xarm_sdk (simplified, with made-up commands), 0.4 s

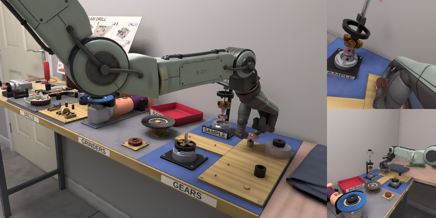R 699 -338 29, 0 -1 -100, 88 -48 0, 19, tips 22 30 129, 23 82 131, 8 52 82, -14 50 72. Base. Camera -44 -458 324, 83 48 -30, 51 -86 5
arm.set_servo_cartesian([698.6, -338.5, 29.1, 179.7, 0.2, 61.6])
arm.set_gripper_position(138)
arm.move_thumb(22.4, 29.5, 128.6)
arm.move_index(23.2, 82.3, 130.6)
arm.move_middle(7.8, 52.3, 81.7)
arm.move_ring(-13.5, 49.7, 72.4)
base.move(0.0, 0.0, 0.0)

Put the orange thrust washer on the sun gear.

arm.set_servo_cartesian([668.3, -315.1, 72.7, 180.0, 0.0, 57.5])
arm.set_gripper_position(29)
arm.move_thumb(22.3, 31.6, 127.4)
arm.move_index(23.4, 78.1, 129.2)
arm.move_middle(7.8, 52.3, 82.2)
arm.move_ring(-13.5, 49.8, 72.3)
